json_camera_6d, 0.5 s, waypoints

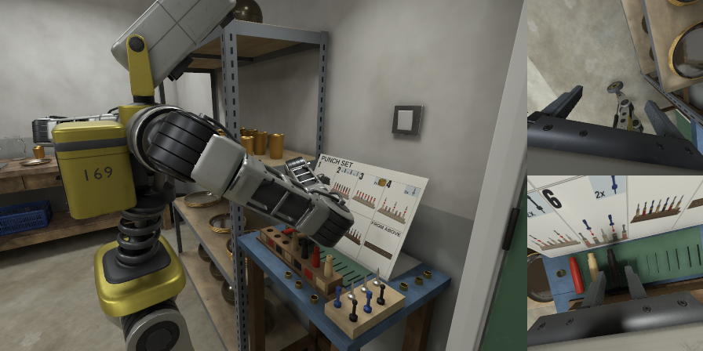R 154 160 875, 27 87 42, 52 23 -82, 35. L -449 50 1076, 1 96 28, 100 1 -8, 110. Base. Camera 482, -2 -96 -28
{"right": {"position": [0.154, 0.160, 0.875], "rotation": [0.811, -0.439, 0.387, 0.519, 0.232, -0.823], "gripper": 0.035}, "left": {"position": [-0.449, 0.050, 1.076], "rotation": [0.077, -0.276, 0.958, 0.997, 0.011, -0.077], "gripper": 0.110}, "base": [0.000, 0.000, 0.000]}

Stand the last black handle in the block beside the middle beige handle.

{"right": {"position": [0.163, 0.179, 0.895], "rotation": [0.858, -0.219, 0.465, 0.508, 0.226, -0.831], "gripper": 0.035}, "left": {"position": [-0.449, 0.050, 1.076], "rotation": [0.088, -0.281, 0.956, 0.996, 0.016, -0.087], "gripper": 0.110}, "base": [0.001, 0.000, 0.000]}
